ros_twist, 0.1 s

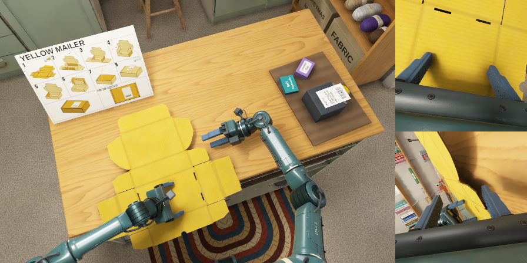R 574 -194 71, 9 91 -41, -13 -40 -91, 70. L 421 -11 21, 19 -57 -80, -98 -3 -21, 98. Base. Camera 204 -23 1139, 36 -12 -92, -32 -95 0

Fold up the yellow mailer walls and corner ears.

right_twist: {linear: {x: -0.010, y: 0.046, z: -0.040}, angular: {x: 0.00, y: 0.00, z: 0.00}}
right_gripper: {position: 0.070}
left_twist: {linear: {x: 0.000, y: 0.000, z: 0.000}, angular: {x: 0.00, y: 0.00, z: 0.00}}
left_gripper: {position: 0.098}
cmd_vel: {linear: {x: 0.000, y: 0.000}, angular: {z: 0.00}}
